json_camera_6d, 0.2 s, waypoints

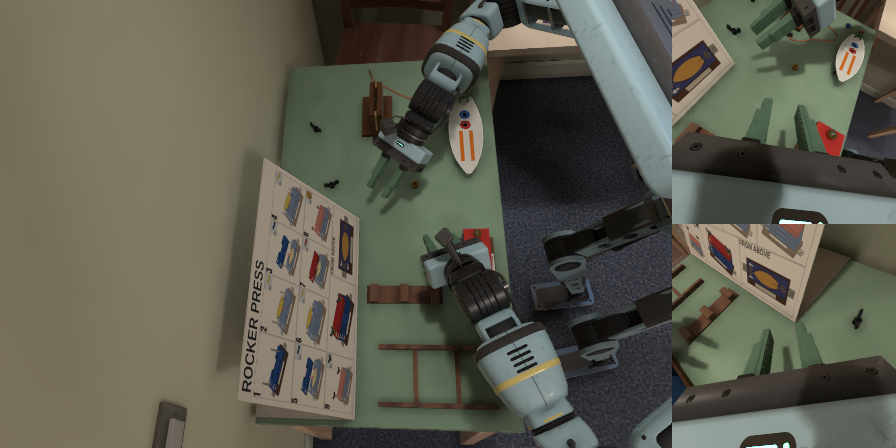R 94 -79 1146, -47 81 36, -72 -58 37, 30. L 198 28 1042, -17 -43 89, 95 -33 2, 30. Base. Camera 1093, -12 -42 -90
{"right": {"position": [0.094, -0.079, 1.146], "rotation": [-0.515, 0.087, -0.853, -0.719, -0.585, 0.375], "gripper": 0.030}, "left": {"position": [0.198, 0.028, 1.042], "rotation": [-0.281, -0.842, -0.460, 0.945, -0.326, 0.020], "gripper": 0.030}, "base": [0.000, 0.000, 0.000]}

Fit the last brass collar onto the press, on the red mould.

{"right": {"position": [0.019, -0.106, 1.196], "rotation": [-0.588, -0.049, -0.807, -0.514, -0.749, 0.419], "gripper": 0.030}, "left": {"position": [0.186, -0.048, 1.097], "rotation": [-0.275, -0.842, -0.463, 0.947, -0.321, 0.022], "gripper": 0.030}, "base": [0.000, -0.001, 0.000]}
